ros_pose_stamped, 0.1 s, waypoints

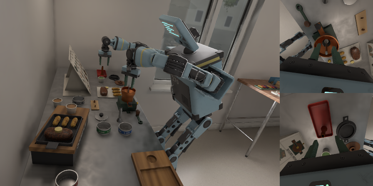R 552 -561 124, 0 -1 -100, -100 4 0, 56. L 491 6 172, 0 0 -100, 73 -69 1, 36. Base. Camera 858 1019 637, -37 -83 -43, -93 33 16
right_pose: {position: {x: 0.5523, y: -0.5607, z: 0.1244}, orientation: {x: 0.692, y: -0.722, z: 0.004, w: 0.005}}
right_gripper: {position: 0.0563}
left_pose: {position: {x: 0.4908, y: 0.0061, z: 0.1716}, orientation: {x: 0.918, y: 0.397, z: 0.001, w: 0.003}}
left_gripper: {position: 0.0362}
base: {forward: 0.0000, left: 0.0000, turn_left: 0.000}

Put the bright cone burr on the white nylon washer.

right_pose: {position: {x: 0.5234, y: -0.5242, z: 0.1264}, orientation: {x: 0.729, y: -0.685, z: 0.002, w: 0.001}}
left_pose: {position: {x: 0.5132, y: 0.0472, z: 0.1656}, orientation: {x: 0.918, y: 0.397, z: -0.001, w: 0.005}}
base: {forward: -0.0001, left: -0.0006, turn_left: 0.001}
